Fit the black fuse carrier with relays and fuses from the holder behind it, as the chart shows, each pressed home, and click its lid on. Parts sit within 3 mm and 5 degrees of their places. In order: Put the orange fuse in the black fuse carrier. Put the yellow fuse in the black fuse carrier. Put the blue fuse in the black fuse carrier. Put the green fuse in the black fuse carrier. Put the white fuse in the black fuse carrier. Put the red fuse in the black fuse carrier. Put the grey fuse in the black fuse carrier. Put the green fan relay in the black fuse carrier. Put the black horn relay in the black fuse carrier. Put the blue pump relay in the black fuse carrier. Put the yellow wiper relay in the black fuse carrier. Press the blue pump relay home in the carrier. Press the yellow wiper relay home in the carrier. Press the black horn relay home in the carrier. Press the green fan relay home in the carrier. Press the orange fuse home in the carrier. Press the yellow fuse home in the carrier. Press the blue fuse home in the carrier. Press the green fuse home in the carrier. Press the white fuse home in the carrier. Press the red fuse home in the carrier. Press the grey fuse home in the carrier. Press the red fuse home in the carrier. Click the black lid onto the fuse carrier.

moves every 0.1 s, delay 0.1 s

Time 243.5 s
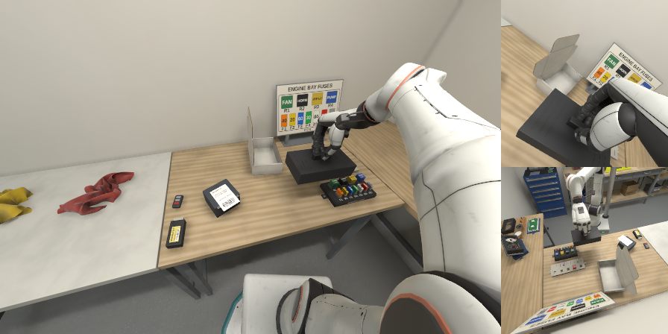C545 R562596366500600500476500597009t521551676i533581678m510581678r485560580l469559573e531536241

R511504502
R530514504501499500500
R545522506
R550524506
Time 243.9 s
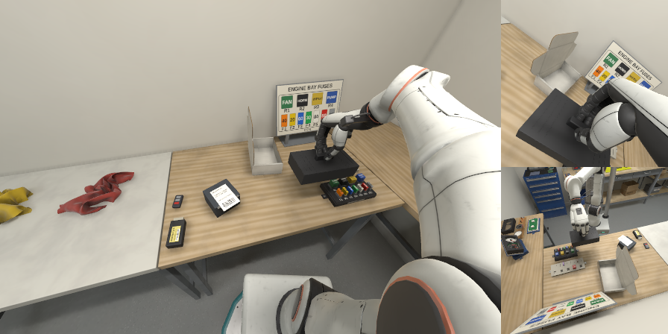C545 R571600368500600501475499597009t521551676i533581678m510581678r485560580l469559573e533535248

R549523505
R550523505500500499500
R549522506
R548522506
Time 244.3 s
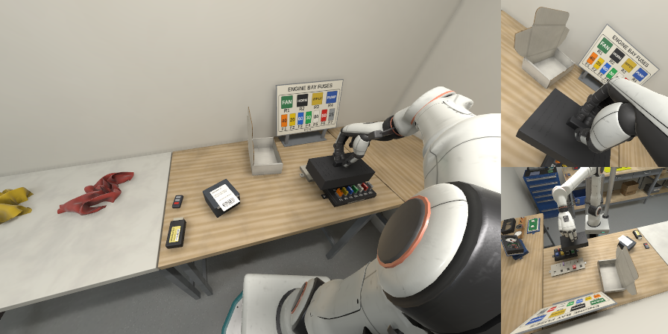C545 R592610370499600501475499597009t521551676i533581678m510581678r485560580l469559573e542534261

R544521505
R538519503
R525517502
R512516501
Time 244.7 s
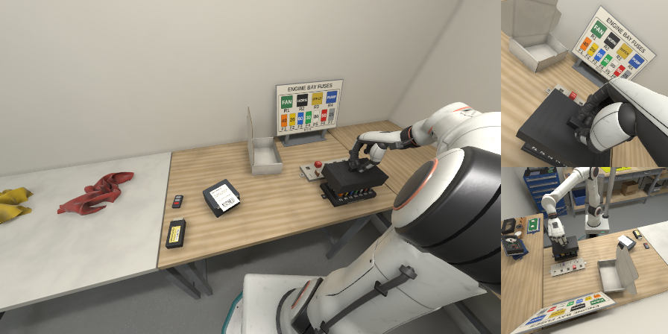C545 R610620372499600500475499597009t521551676i533581678m510581678r485560580l469559573e552536270

R502511500
R499504500
hold
hold
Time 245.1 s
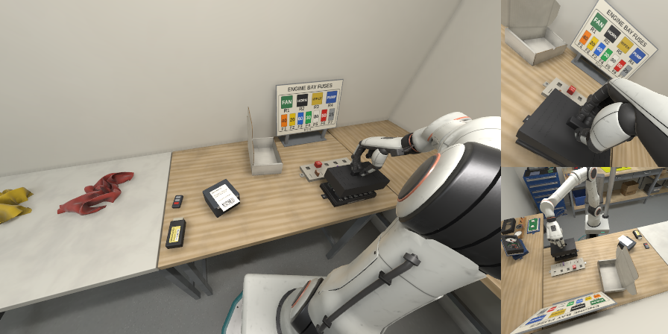C545 R612624373500600500475500597009t521551676i533581678m510581678r485560580l469559573e553537271

hold
R499498499500499500500
R500500499501499500500
R501503500502499499500
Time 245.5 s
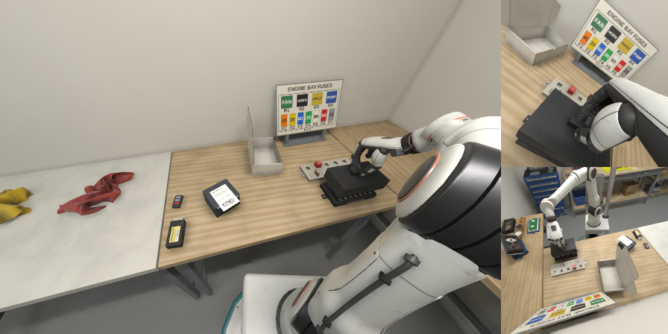C545 R612624373500600501474499597009t521551676i533581678m510581678r485560580l469559573e553537271

R500507500
R499511500
R499514499t505542480m498478488r500501499
R500516499
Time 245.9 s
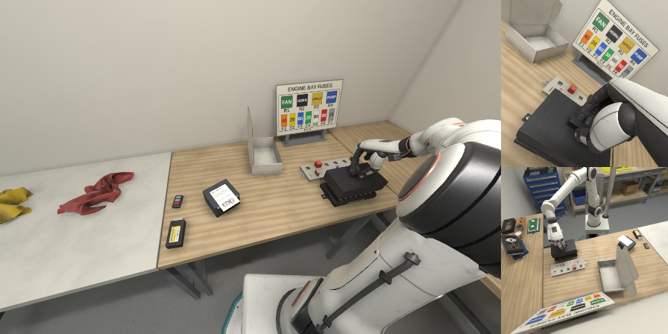C545 R612629373501600502474498596009t522551676i533581678m510581678r485560580l469559573e554537271

R500515499
R499514499
R499511499
R499507500
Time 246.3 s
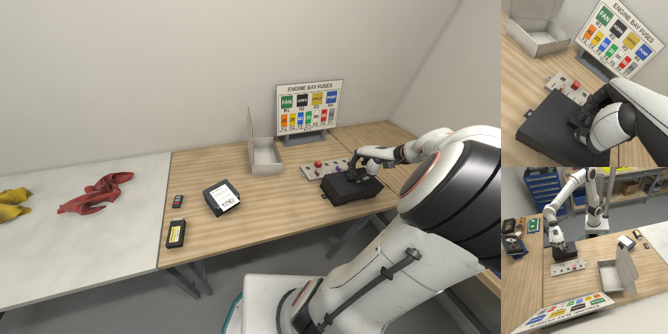C545 R612636373501600502474498596009t522550676i533581678m512581678r486561580l469559572e555537273

R499504500
hold
hold
R499503498
R499505498
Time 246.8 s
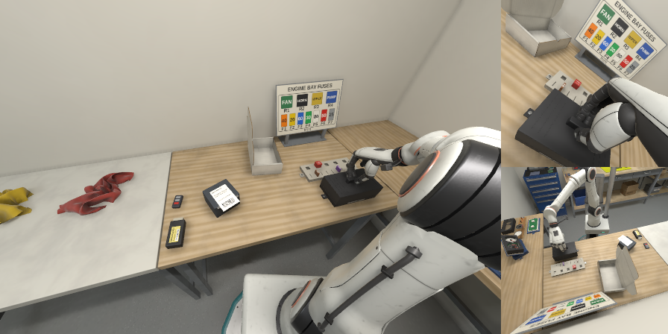C545 R612637373501600502474498596009t522551676i533581678m512581678r486561580l469559572e556537273

R499508498
R499511498
R500513497
R499514497
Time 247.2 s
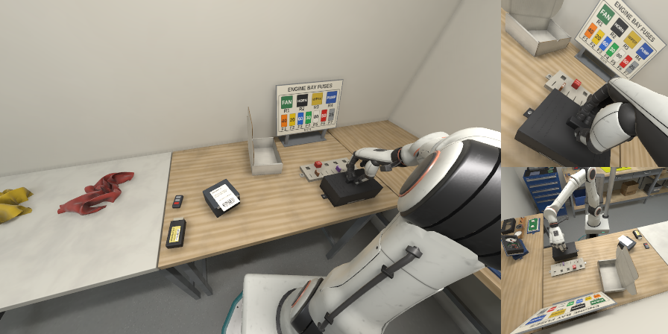C545 R612637374501600503474497596009t522551676i533581678m512581678r486561580l469559572e556537274

R499514497
hold
R499510498
R499506498
R499503498
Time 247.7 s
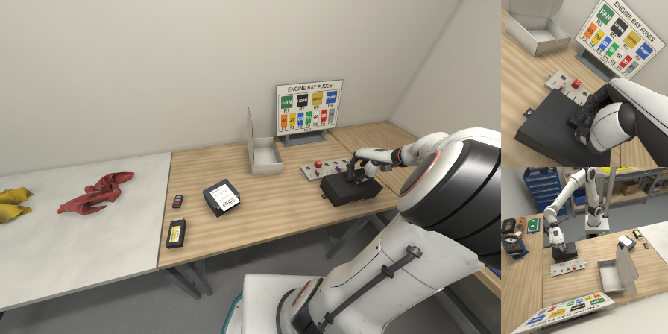C545 R612637374501600503474498596009t522551676i533581678m512581678r486561580l469559572e556537273

R499500498
hold
R499500498
hold
hold
R499499499
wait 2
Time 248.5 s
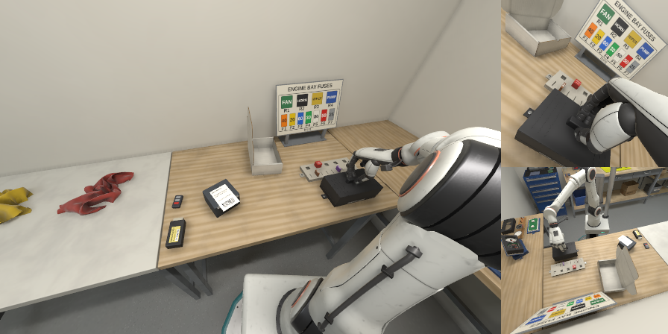C545 R612637373501600502474498596010t522550676i534582678m511581678r486561580l469559572e556537273

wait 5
Rt503531488i497485494m497485493
R499500499t501509497i499496498m499495498
R499500498t500499500i500501500m500501500
Rt500499500i500501500
Rt500498500i500501500m500501500
Rt500498500i500502500m500502500r501500500l499500500
Rt500494500i500506500m500507500r501499502l500499502
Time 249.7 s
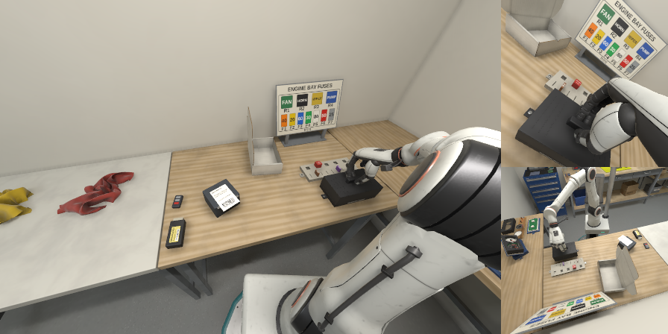C545 R612637373501600502474498596015t522548676i534584678m512584678r486561580l469559572e556537273

Rt500490500i500513500m500513499r500499505l501497504
Rt500486500i500516499m498516499r499498505l501499506
Ri500511500m498511500r499498510l501500505
Rl501499503
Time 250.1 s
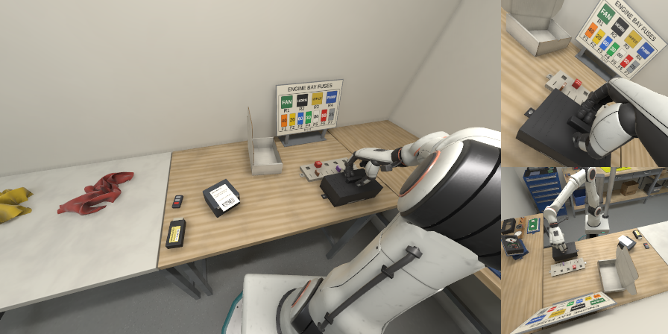C545 R612637373501600502474498596041t522536676i534598678m511598677r486559585l469557577e556537273

Rr500499507l501500502
Rm499500500l500500502
Rr500500502l500500502
Rl500500502
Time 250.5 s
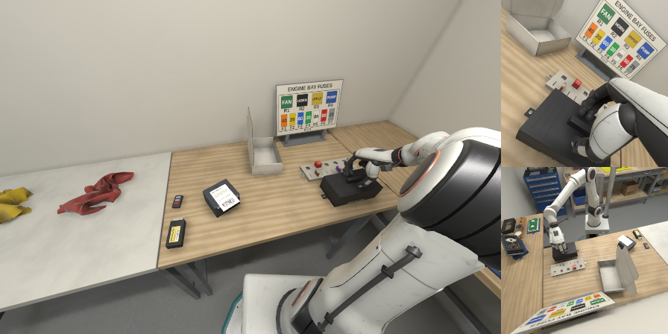C545 R612637373501600502474498596047t522532676i534601678m509601678r486557593l469557581e556537273

Rl501500502
Rl501500502
R499497500
R499493500l500499501
R500484499l500499501
R500472498
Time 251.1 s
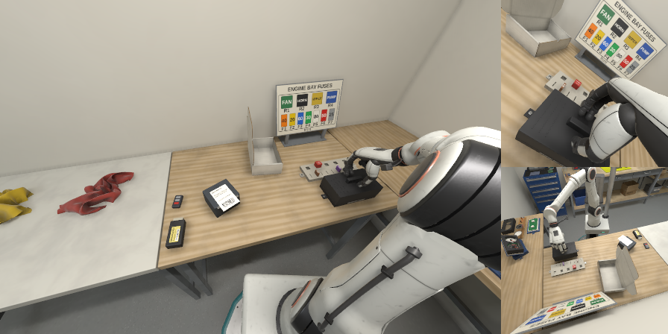C545 R612635373501600502474498596047t522532676i534601678m509601678r486557593l469556584e555537272

R501459496t499500500l501499501
R502451492
R503450487
R504455485
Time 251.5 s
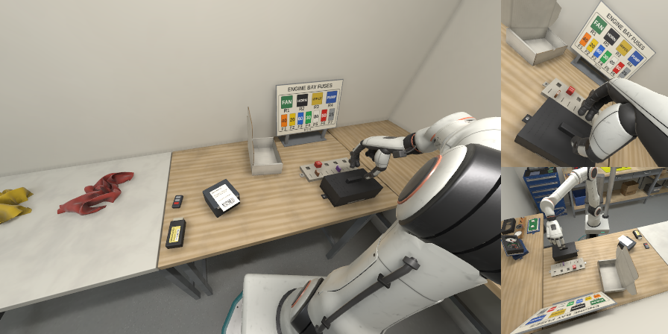C545 R613617371501600503474498596047t521532676i534601678m509601678r486557594l470555585e551536268

R504464486
R502476490
R500489495
hold
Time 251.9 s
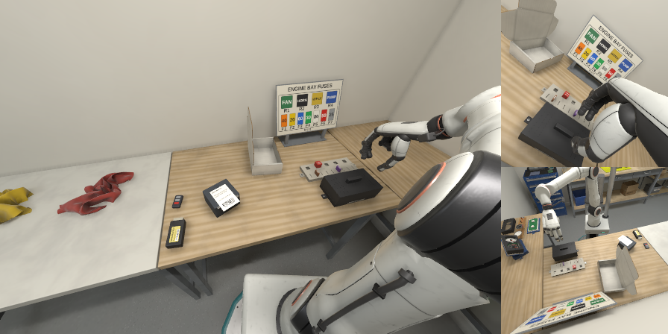C545 R614604366501600503474498596047t521532676i534601678m509601678r486557594l470555585e549535266

R500500500
hold
hold
hold
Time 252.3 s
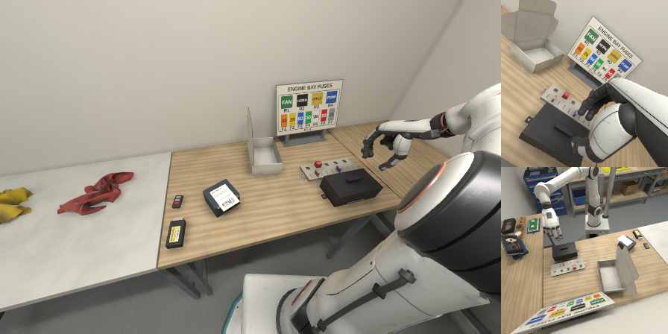C545 R614604366501600502474498596047t521532676i534601678m509601678r486557594l470555585e549535266

hold
hold
hold
hold
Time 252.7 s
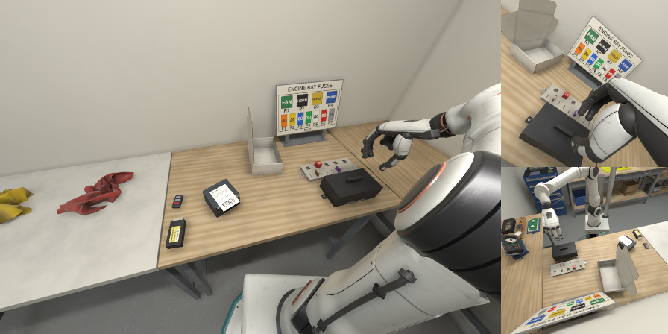C545 R614604366501600502474498596047t521532676i534601678m509601678r486557594l470555585e549535266

hold
hold
hold
hold
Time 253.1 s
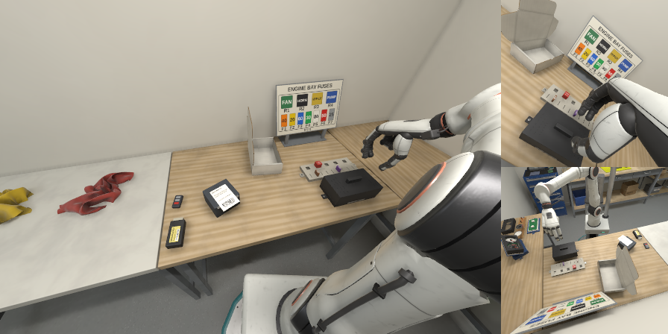C545 R614604366501600502474498596047t521532676i534601678m509601678r486557594l470555585e549535266

done
